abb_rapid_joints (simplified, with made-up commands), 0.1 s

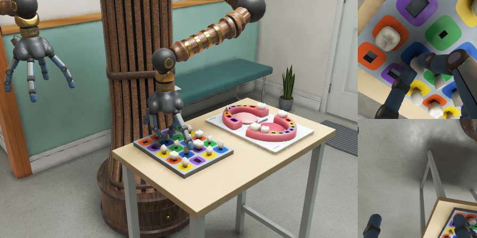R joints 74 77 -91 121 78 -96 -43, 556 -378 231, 0 0 -100, 0 100 0, 195, tips 0 -110 179, 109 0 179, 0 109 179, -109 0 179. L joints 28 76 -108 92 74 -73 11, 664 60 50, 0 0 -100, -54 84 0, 8, tips 0 14 178, 130 0 169, 0 -14 178, -130 0 169. Torso joints 410. Base. Camera 1859 -44 689, -89 11 -43, 13 99 -2
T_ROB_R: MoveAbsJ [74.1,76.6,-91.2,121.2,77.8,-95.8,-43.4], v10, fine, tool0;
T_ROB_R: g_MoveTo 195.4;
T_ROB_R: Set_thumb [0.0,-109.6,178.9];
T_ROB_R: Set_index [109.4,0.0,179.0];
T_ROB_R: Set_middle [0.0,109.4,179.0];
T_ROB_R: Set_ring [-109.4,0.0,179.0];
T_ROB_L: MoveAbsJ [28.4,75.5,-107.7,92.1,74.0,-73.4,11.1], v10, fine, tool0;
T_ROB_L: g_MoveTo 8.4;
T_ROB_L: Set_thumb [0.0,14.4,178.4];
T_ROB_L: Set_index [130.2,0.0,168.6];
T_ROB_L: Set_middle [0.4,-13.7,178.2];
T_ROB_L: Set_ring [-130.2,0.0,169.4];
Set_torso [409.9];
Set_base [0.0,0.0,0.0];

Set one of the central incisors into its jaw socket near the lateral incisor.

T_ROB_L: MoveAbsJ [28.6,76.2,-106.9,93.0,74.6,-74.3,11.4], v50, fine, tool0;
T_ROB_L: g_MoveTo 0.0;
T_ROB_L: Set_thumb [0.0,5.3,173.1];
T_ROB_L: Set_index [123.1,0.0,172.7];
T_ROB_L: Set_middle [0.3,0.1,170.2];
T_ROB_L: Set_ring [-122.4,0.0,174.3];
Set_base [0.1,0.0,0.0];
